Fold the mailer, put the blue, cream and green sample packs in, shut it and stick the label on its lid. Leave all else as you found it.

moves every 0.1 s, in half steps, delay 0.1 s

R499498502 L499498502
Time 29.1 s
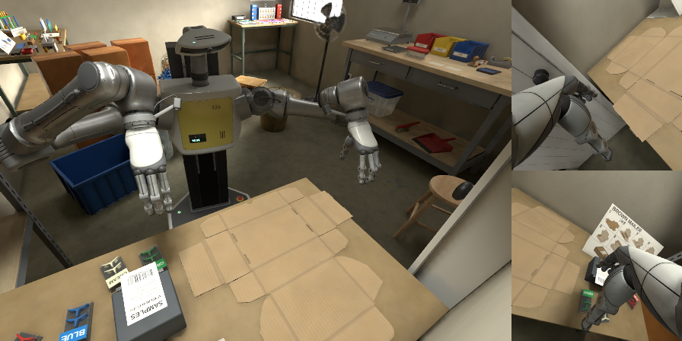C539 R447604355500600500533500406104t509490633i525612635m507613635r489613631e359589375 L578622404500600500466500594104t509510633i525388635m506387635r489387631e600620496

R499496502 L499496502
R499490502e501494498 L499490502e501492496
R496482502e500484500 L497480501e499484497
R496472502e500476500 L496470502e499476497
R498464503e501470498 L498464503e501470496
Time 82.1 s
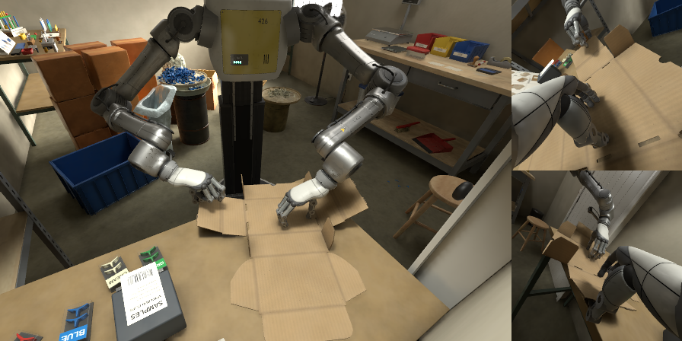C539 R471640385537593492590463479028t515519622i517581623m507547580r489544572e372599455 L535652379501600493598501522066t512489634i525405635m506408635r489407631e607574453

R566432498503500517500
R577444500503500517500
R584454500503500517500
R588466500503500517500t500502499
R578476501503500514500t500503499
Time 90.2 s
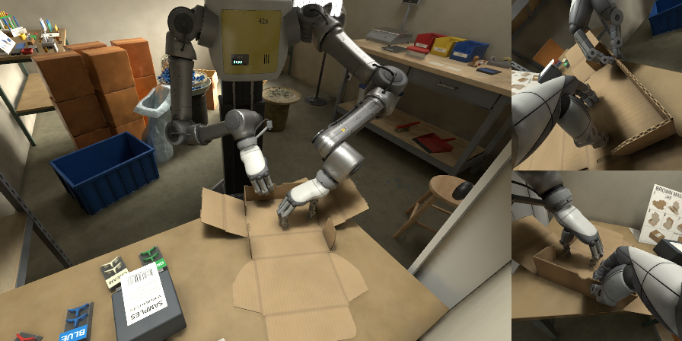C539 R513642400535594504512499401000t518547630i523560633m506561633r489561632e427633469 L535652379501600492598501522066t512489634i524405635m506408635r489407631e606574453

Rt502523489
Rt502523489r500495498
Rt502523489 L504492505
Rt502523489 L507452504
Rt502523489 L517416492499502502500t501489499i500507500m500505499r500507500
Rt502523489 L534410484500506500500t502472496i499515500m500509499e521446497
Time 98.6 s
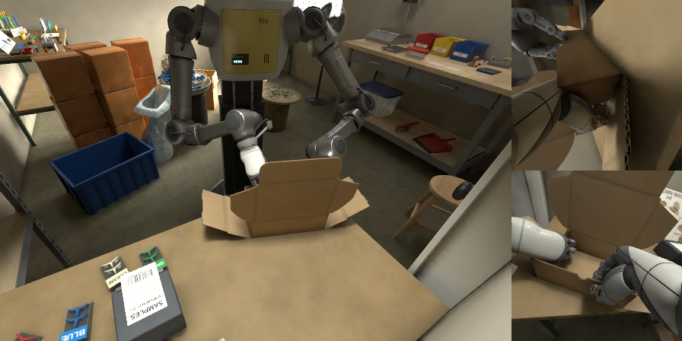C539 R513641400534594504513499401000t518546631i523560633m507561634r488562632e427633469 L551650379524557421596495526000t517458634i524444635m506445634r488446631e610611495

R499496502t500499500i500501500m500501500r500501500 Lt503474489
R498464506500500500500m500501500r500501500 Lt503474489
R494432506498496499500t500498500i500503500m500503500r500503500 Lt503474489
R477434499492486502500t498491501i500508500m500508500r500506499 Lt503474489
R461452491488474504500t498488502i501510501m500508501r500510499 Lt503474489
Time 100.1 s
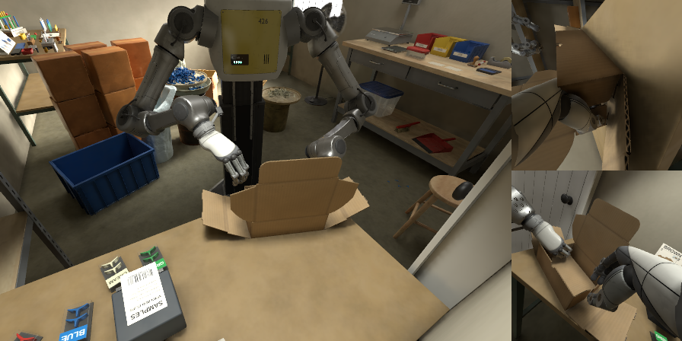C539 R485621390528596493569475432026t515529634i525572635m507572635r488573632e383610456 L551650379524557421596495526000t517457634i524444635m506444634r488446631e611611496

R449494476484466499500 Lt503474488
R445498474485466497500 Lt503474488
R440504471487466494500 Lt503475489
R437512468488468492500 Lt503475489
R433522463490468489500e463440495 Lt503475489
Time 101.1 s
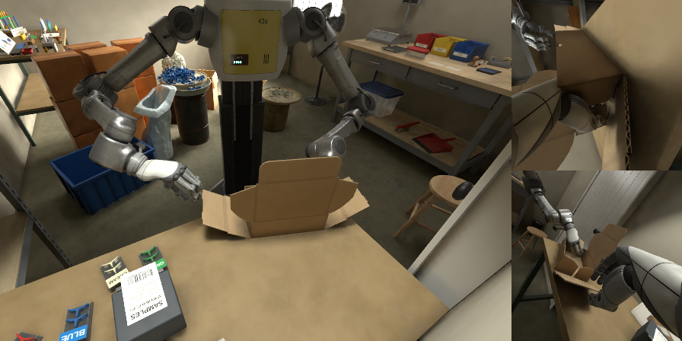C539 R453631373551586494585449490026t515529634i525572635m507572635r488573632e370594452 L551650379524557421596495526000t517457634i524444635m506444634r488446631e611611496

R499558490500488486500 Lt503475489
R504522498 Lt503475489
R502504501502498501500 Lt503475489
Lt503475489
R502500501 Lt503475489
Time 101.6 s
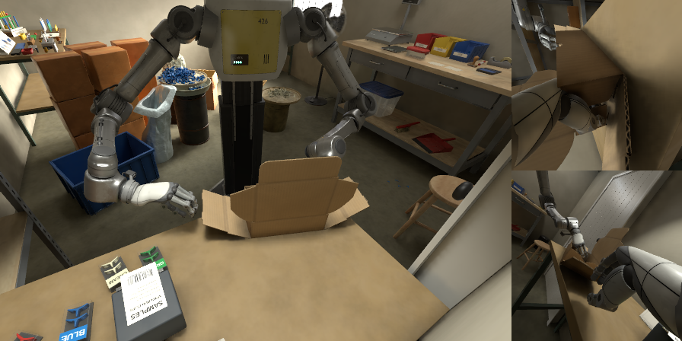C539 R453640371559580498580441498026t515529634i525572635m507572635r488573632e376600450 L551650379524557421596495526000t517457634i524444635m506444634r488446631e611611496

Lt503475489
Lt503475489
R503500502 Lt503475489
Lt503475489
Lt503475489
Lt503475489
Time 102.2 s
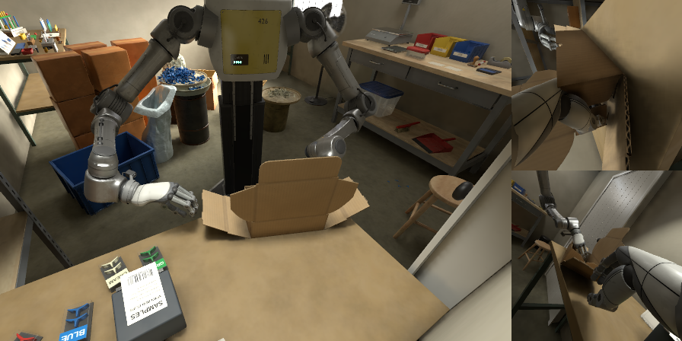C539 R453640372559581498581441497026t515529634i525572635m507572635r488573632e376600450 L551650379524557421596495526000t517457634i524444635m506444634r488446631e611611496

R502500501 Lt503475489
Lt503475489
R519504503500498500500 Lt503475489
R549514508500496500500 Lt503475489
R561502509500492500500 Lt503475489
R556470510500490500500e513490477 Lt503475488
R561452513499490502500t500498500i500506501m500510503r500501500 Lt503475488r500502499
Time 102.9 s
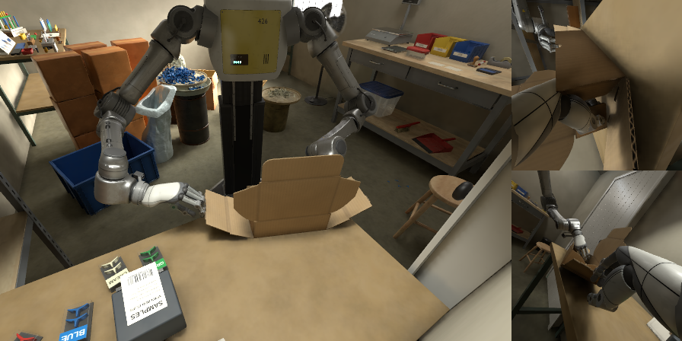C539 R463639373560580501580440501023t515529634i525570635m506567633r488573632e379601447 L551651379524557421596495526000t517457634i525443635m506445634r489448630e611611496

R563444513501490503500m500510503 Lt503475488
R569450512501488503500t499496500i500504500m500510502r500503500 Lt503475489
R573460512499484502500i500503500m500508502r500503500 Lt503475489
R578470513499484502500t499497500i500503500m501506501r500504500 Lt503475489
R579480511501488503500t499496500i500504500m501506500r500504500 Lt503475489
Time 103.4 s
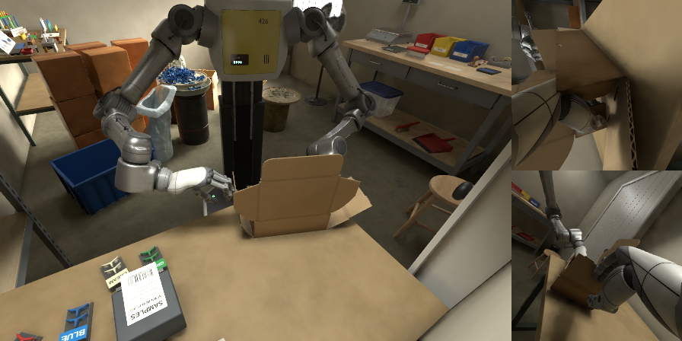C539 R481627376558581508580441511037t514525634i525576635m506581636r488577632e386598439 L552651379524557421596495526000t517457633i525443635m506445634r488448630e611611496

R573492512498492506500 Lt503475489
R562502512496496509500t499495500i500505500m500505499r500504500e529492474 Lt503475489
R550510511497498515500t500497500i500503500m500503500 Lt503475489
R539518509497500519500t499495500i500505500m500505500r500505500 Lt503475489
R533524507496502521500i500503500m500503500 Lt503475489
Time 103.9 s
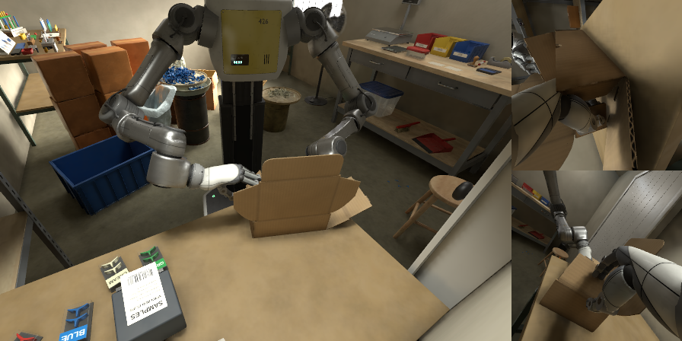C539 R497628378548587509586451515048t514520634i525582635m507586635r488582632e394596432 L552651379524557421596495526000t517457633i525443635m506445634r488448630e611611496

R526530508494500524500t499495500i500505500m499506500r500505500 Lt503475489
R518534505494500527500t500497500i500503500m499504500 Lt503475489
R512536503494500527500t499496500i500505500m500505500r500504500 Lt503475489
R508534503495500526500t500499500i500502500m500501500r500501500 Lt503475489
R503534502494500524500m500497500 Lt503475489
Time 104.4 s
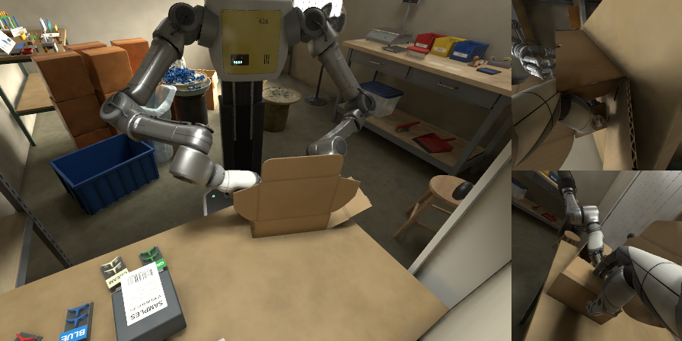C539 R501638379526596505595474517060t513514634i525588635m506592635r488588632e399592426 L552651379524557421596495526000t517457633i525443635m506445634r488448630e611611496

R498532499491500521500t501504500i500496500r500496500 Lt503475489
R496528495486502515500t500505500i500498500m500499500 Lt503475489
R493526493479502510500t500508500i500496500 Lt503475489
R490524489473502509500t500507499i499495500m500499500 Lt503475489
R490520486469502504500t500506499m500498500r500498500 Lt503475489
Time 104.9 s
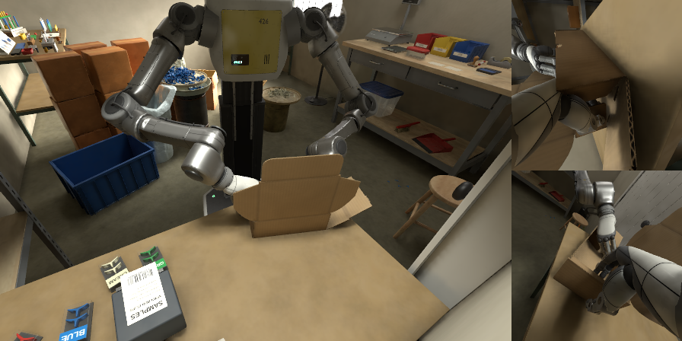C539 R499645377513599490598490518050t514522634i525587635m506589635r488585632e399593427 L552651379524557421596495526000t517457633i525443635m506445634r488448630e611611496

R491516485468502501500t500504500i499494500m500497500r500497500 Lt503475489
R492512487468500498500t500503500i500495500m500497500r500496500 Lt503475489
R494510487467500495500t500504500i500494500m500497500 Lt503475489
R494508487468500494500t500505499i500493499m500496500r500497500 Lt503475489
R498506489470500495500t500506499i499492499m500496500r500497500 Lt503475489
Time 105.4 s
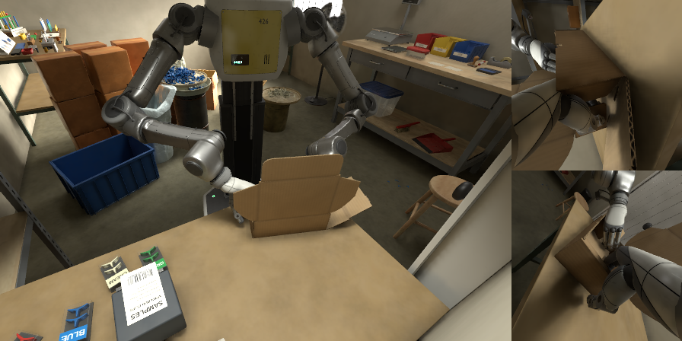C539 R498648372515591461598493520039t515528633i525582635m506585635r488580632e395599433 L552651379524557421596495526000t517457633i525443635m506445634r488448630e611611496

R498504492474500495500t500506499i499492499m500496500r500497500 Lt503475489
R499502497484498495500t500507499i499492499m500496499r500497500 Lt503475489
R500500500490498493500t500507499i500492499m500496499r500497500 Lt503475489
R500498500491498492500t500507499i500492499m500496500r500497500 Lt503475489
R499500502491496492500t500507498i499492499m500496500r500497500 Lt503475489
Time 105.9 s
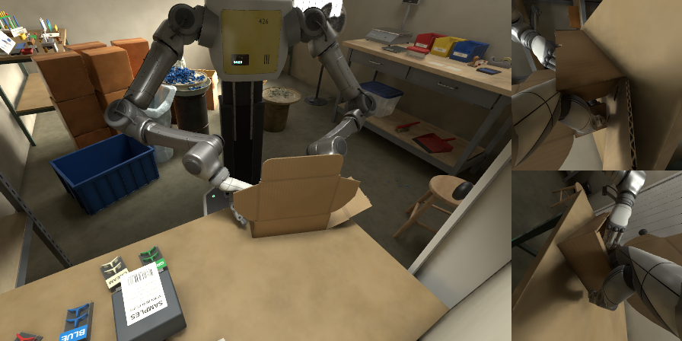C539 R498648371520583448597491523023t517537632i525575635m506578634r488575632e393603438 L552651379524557421596495526000t517457633i525443635m506445634r488448630e611611496

R498500503492496495500t500507498i499491499m500495500r500496500 Lt503475489
R499496502493498496500t500507498i499491498m500495499 Lt503475489
R499494502t499507498i499491498m500496499r500497500 Lt503475489
R499494502t499507498i499490497m500496499r500497500 Lt503475489
Rt499507498i499490498m500497500r500497500 Lt503475489
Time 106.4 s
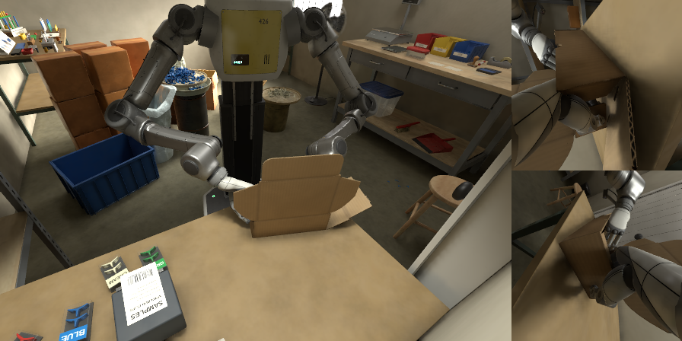C539 R498648371524580445596489525009t518545630i524569634m506571634r488570632e392604440 L552651379524557421596495526000t517457633i525443635m506445634r488448630e611611496

Rt499508497i499490497m500497499r500497500 Lt503475489
Rt500510497i499491498m500497500 Lt503475489
Rt500511496i499490497m500496500r500497500 Lt503475489
Rt500513495i499489497r500495498 Lt503475489
Rt500515494i499487496m500496499 Lt503475489
Rt500516493i499486495m500495498r500495498 Lt503475489
Rt501518492i499486495m500495498 Lt503475489
Rt501519491i498485495m500494498 Lt503475489
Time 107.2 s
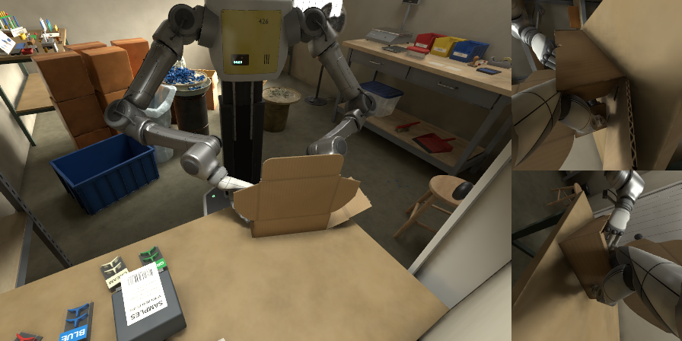C539 R498647371524580445596489525003t518547631i525566635m507567634r488567631e391603440 L552651379524557421596495526000t517457633i525443635m506445634r488448630e611611496

Rt501520490 Lt503475489
Rt501521490i498484494m500494498 Lt503475489
Rt501523489i498483494m500493498 Lt503475489
Rt502524488i498482493 Lt503475489
R497498501t502525487i497481493m499492497 Lt503475489
Rt502526486i497480492 Lt503475489
Rt502527486m500491496r501495498 Lt503475489
Rt502528485i497479491 Lt503475489
Rt503529484i497478491m500490496 Lt503475489
Rt503530484 Lt503475489
R497500501497500498500t503530483i496477491m499489496 Lt503475489
R496504502488500497500t503531482i494476490m499489495 Lt503475489
R496508502481500497500t503532481i494475489r500494498 Lt503475489
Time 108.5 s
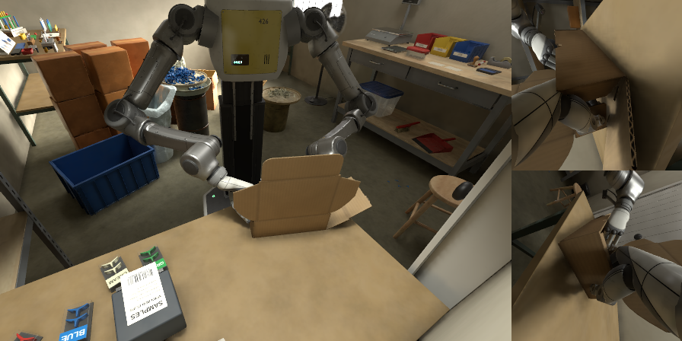C539 R498647371525579443596488525003t518547631i528566636m507567635r489567632e391605442 L552651379524557421596495526000t517457633i525443635m506445634r488447630e611611496

R496510502481500497500t504533480m499488494 Lt503475489
R496514502481500497500t504533480 Lt503475489
R496516502481502497500t504533480 Lt503475489
R496516502485502497500t504533480 Lt503475489
Rt504532481i499474488m500488495r500493497 Lt503475489
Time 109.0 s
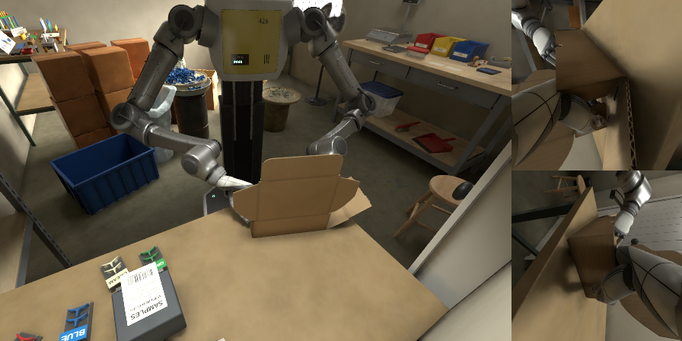C539 R498648371527568431596489527003t518547631i522566635m506567635r489568632e391610448 L552651379524557421596495526000t517457633i525443635m506445634r488447630e611611495

R497518501t504532481 Lt503475489
R497518501491500499500t504532481 Lt503475489
Rt504532481 Lt503475489
Rt504532481 Lt503475489
Rt504532481 L500512500t501487495i499508497m500503499r500501500
Rt504532481 L500506500t500501500i500501500m500501500r500501500
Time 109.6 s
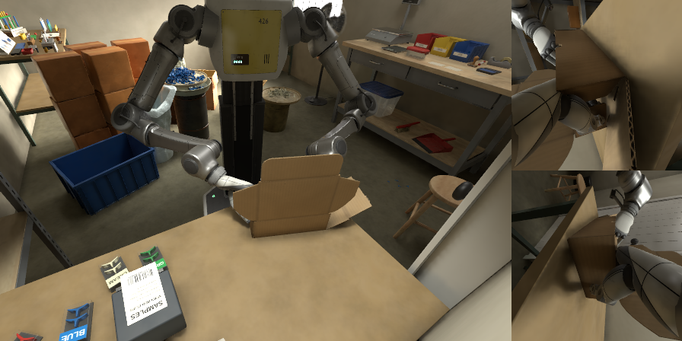C539 R498648371527568432596489527003t518547631i521566635m506566635r489567631e391610448 L552651379524557421596495526000t517457633i525443635m506445634r488447631e611611495

Rt504532481 L500502500i500499500m500499500r500499500
Rt504532481
Rt504533481 L498490506t500499500i500498500m500498500r500498500
Rt504533481 L495468518t500500499m500498500r500498500
Rt504533481 L493444529t499504500i500495500m500495500r500494500
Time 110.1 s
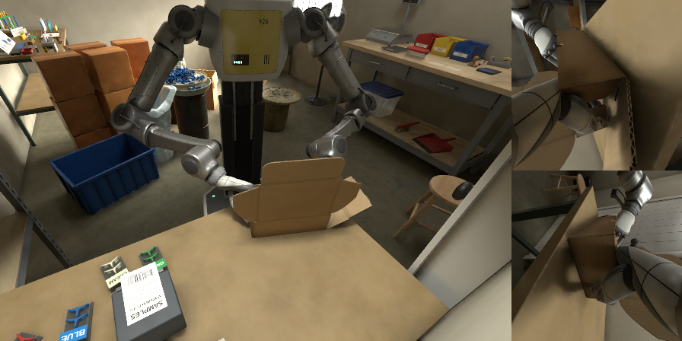C539 R498648371527568432596489527002t518547631i521566635m506566635r489567631e390610448 L551647381524556421596495526002t517460634i525441635m507443634r488445631e612610497

R497516501t504532481r500494498 L493428533t499509500i500491500m500490501r500488500
Rt504532481 L500428533504498505500t498510501i500491500m500490501r500489500
Rt504533481 L510436528512494515500t499506501m500493501r500490500
Rt504533481 L519452522519490522500t500501500i500498500r500496500
Rt504533481 L525468516522488524500t500502500i500497500m500496500r500495500
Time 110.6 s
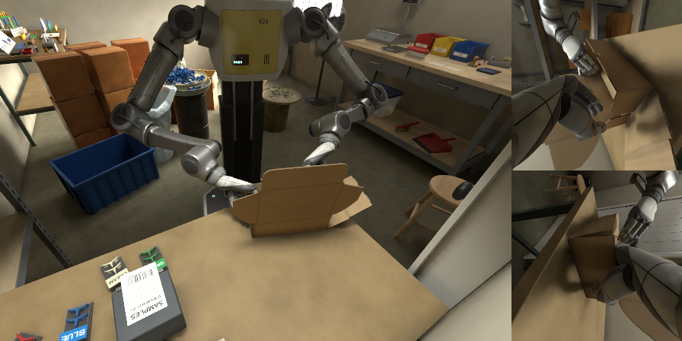C539 R498648371527568432596489528002t518547631i521566635m506566635r489567631e390610448 L553631389522565427595502530022t515470634i525431635m507432635r488431631e622601498

Rt504533481 L525474514521488526500t500501500i500497500m500496500
Rt504533481 L525478514521490526500
Rt504533481 L526480515523490527500
Rt504533481 L526480515523488527500
Rt504533481 L525480514522488524500
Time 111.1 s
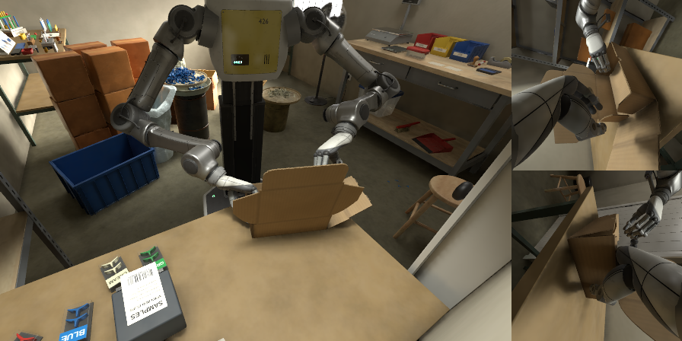C539 R498648371527568432596489527002t518547631i521566635m506566635r489567631e390610448 L560626394510583445589518542027t515471634i525428635m507428635r488428631e630591500

Rt504533481 L527480513522490524500
Rt504533481 L527482513521490526500
Rt504533481 L529484514521490526500
Rt504533481 L532486514523492527500
Rt504533481 L537488512522494529500
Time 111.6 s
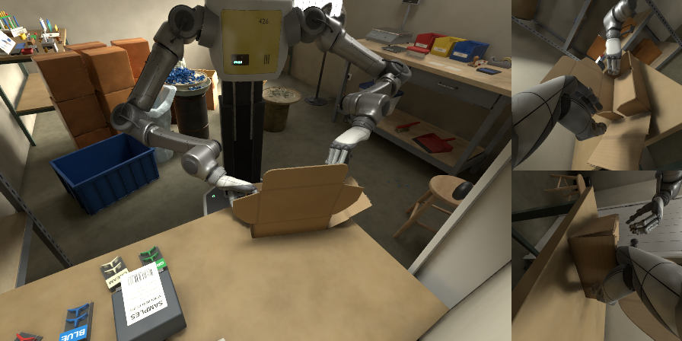C539 R498648371527568432596489527002t518547631i521566635m506566635r489567631e390610448 L567621398493593463579528555027t515471634i525428635m507428635r488428631e637578503

Rt504533481 L547494512520500528500
Rt504533481 L559500508517504528500e516454508
Rt504533481 L568510502511512527500e501504510
Rt504533481 L573522498504522524500e485546497
Rt504533481 L572530492496528521500e475562484
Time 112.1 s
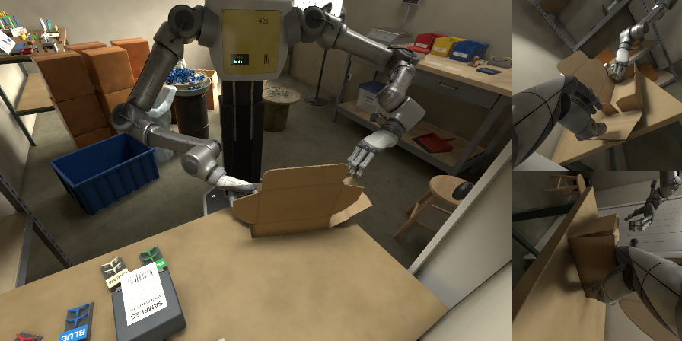C539 R498648371527568432596489527002t518547631i521566635m506566635r489567631e391610448 L583623400468592477575540553027t515471634i525428635m507428635r488428631e640572506

Rt504533481 L570540488491530518500
Rt504533481 L554556487488528518500
Rt504533481 L530580486489524521500
Rt504533481 L509576489493518517500
Rt504533481 L498540496497510508500
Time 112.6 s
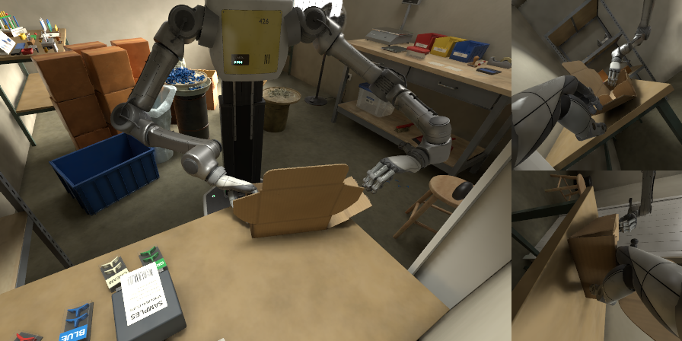C539 R498648371527568432596489527002t518547631i521565635m506566635r489567631e390610448 L595638396446581478575559531027t515471634i525428635m507428635r488428631e628590494

Rt504533481
Rt504533481
Rt504533481
Rt504533481
Rt504533481
Rt504533481 L494500501
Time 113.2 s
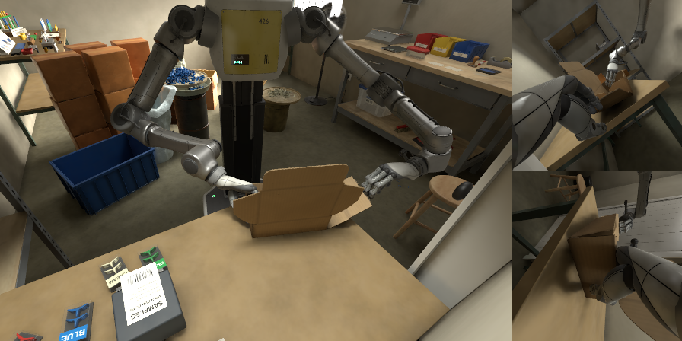C539 R498648371527568432596489527002t518547631i521565635m506566635r489567631e390610448 L595640396445581478575559530027t515471634i525428635m507428635r488428631e627591493

Rt504533481
Rt504533481 L497500501
Rt504533481
Rt504533481
Rt504533481
Rt504533481 Le488518500
Rt504533481 Le474538500
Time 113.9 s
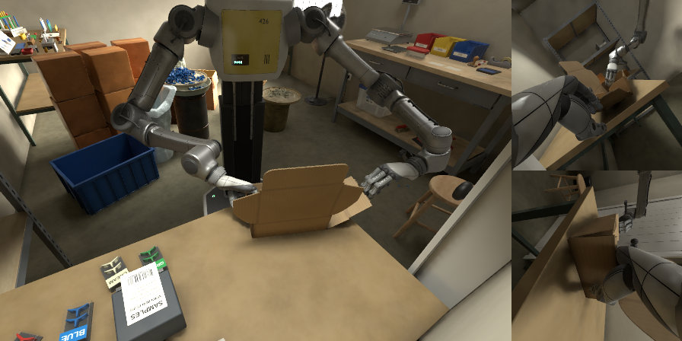C539 R498648371527568432596489527002t518547631i521565635m506566635r489567631e390610448 L595640396445581478575559530027t515471634i525428635m507428635r488428631e626593493

Rt504533481 Le465548499
Rt504533481 Le460548495
Rt504533481 Le456548490
Rt504533481 Le453544488
Rt504533481 Le464530489
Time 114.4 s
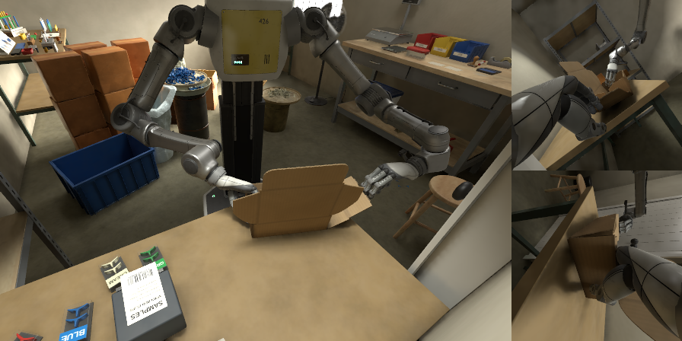C539 R498648371527568432596489527002t518547631i521565635m506566635r489567631e390610448 L595640396445581478575559530027t515471634i525428635m507428635r488428631e615606493

Rt504533481 L497500501
Rt504533481
Rt504533481 L500498500
Rt504533481
Rt504533481 L497498501
Rt504533481 L478504493500502500500
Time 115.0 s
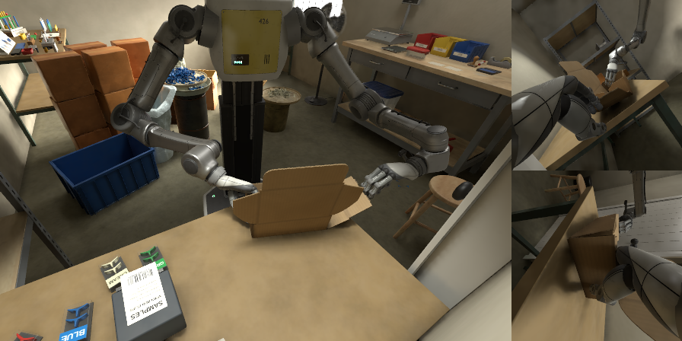C539 R498648371527568432596489527002t518547631i521565635m506566635r489567631e390610448 L595640396445581478575559530027t515471634i525428635m507428635r488428631e613607492

Rt504533481 L458510484500508500500
Rt504533481 L451492484501510498500
Rt504534480r500494498 L445474485501510498500i500497501m500494503r500499500
R502518501491500499500t504534480 L442460486501510498500t500502500i501494501m500491503r500498500
Rt504534480 L439450487501510498500t500501500i500499500m500494502r500499500
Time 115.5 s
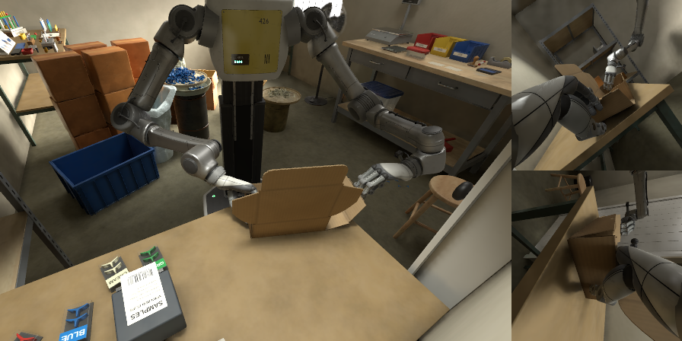C539 R497648371527568432596490527003t518546632i521565635m506565635r489566631e390610448 L585636393444580482577559525026t515471634i525428636m506429635r488427631e611607488

Rt504534480 L432452484501514498500t499504500i500497500m500492501r500497500
Rt504534480 L426462482501516498500t500501500i500501500m500497501r500500501
Rt504534480 L423476483501514498500t499503500i500497500m500495500r500496500
Rt504534480 L423484483502512497500t500501500i500499500m500498500r500499500
Rt504534480 L431496486502508494500t499504500i500496500m500495499r500496500
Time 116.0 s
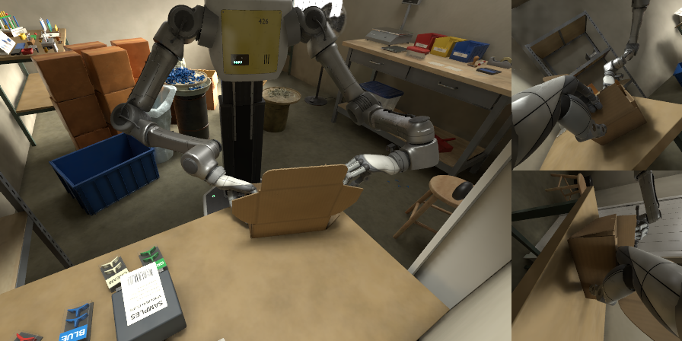C539 R497648371527568432596490527003t518546632i521565635m506565635r489566631e390610448 L565626390443582490580558515034t515474634i525425636m506421636r488424631e605607480

Rt504534480 L441506488500502488500t500501500i500499500m500498500r501500500
Rt504534480 L452514493503500485500t499504500i500496500m500495500r500496500
Rt504534480 L463520495503500481500t500501500i500499500m500498500r500499500
Rt504534480 L470528495504500476500t499504500i500495500m501495500r500496500
Rt504534480 L476532496505500474500t500501500i500497500m501498500r500499500
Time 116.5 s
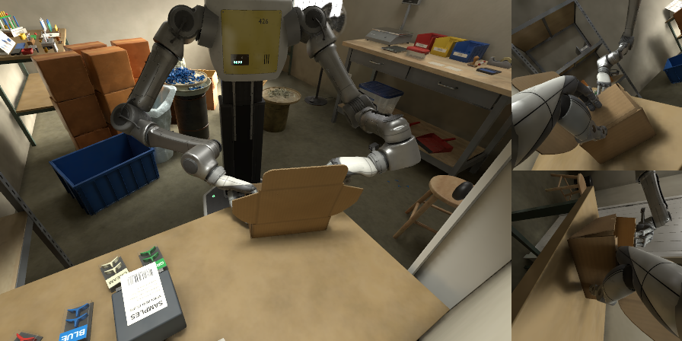C539 R498648371527568431596490527003t518546632i521565635m506565635r489566631e390610448 L552630387455589493588545515041t514477634i525422636m506418635r489421631e602607476

Rt504534480 L482534498503500473500t499504500i500494500m501495500r500496500
Rt504534480 L488536500503500473500t500501500i500496500m500498500r500499500
Rt504534480 L496536499505500474500t499504500i500493500r500496500
Rt504534480 L498534499504498476500t500502500i500496500m499502500r500498500
Rt504534480 L503530499497498479500i500496500
